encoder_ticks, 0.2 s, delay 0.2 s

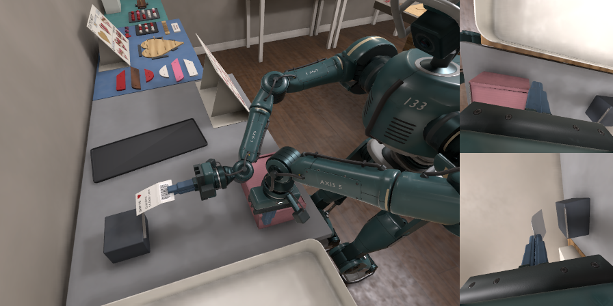R joints 86 5 -116 61 -8 -57 31, 742 -20 164, 100 3 1, 1 0 -100, 0. L joints 117 27 -123 94 107 -66 -31, 515 129 140, 14 -1 -99, 99 3 14, 0. Torso joints 365. Base. Camera 670 459 756, -15 -69 -71, -96 26 -5
3024,2104,725,2738,1952,1400,2399,0,3380,2356,649,3112,3270,1302,1699,0,365,0,0,2048

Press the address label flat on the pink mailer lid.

3021,2099,724,2727,1953,1407,2399,0,3377,2355,649,3106,3271,1302,1695,0,365,-70,-39,2048
